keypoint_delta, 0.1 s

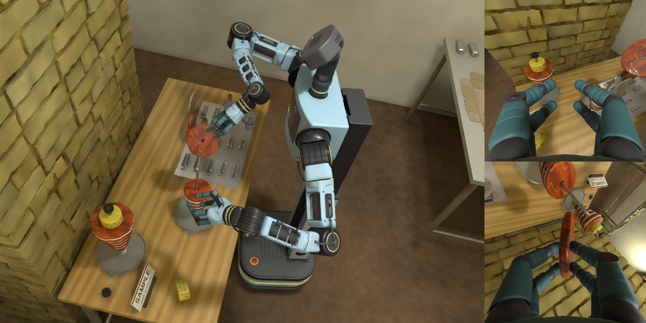R 4 1120 1016, -71 61 -36, 2 -49 -87, 7, tips 18 -11 129, 19 12 131, -19 12 131, -19 -11 129. L -33 1091 669, -73 48 49, 56 0 83, 26, tips 19 21 131, 19 -21 131, -19 -21 131, -19 21 131. Base. Camera 1531, 8 78 62, 99 -10 0

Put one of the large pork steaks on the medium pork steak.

R513507461476464489470460510t500510496i500475486m500474485r500519491 L500500500498500497503500504t500500500i500500499m500500500r500500500 B500500500
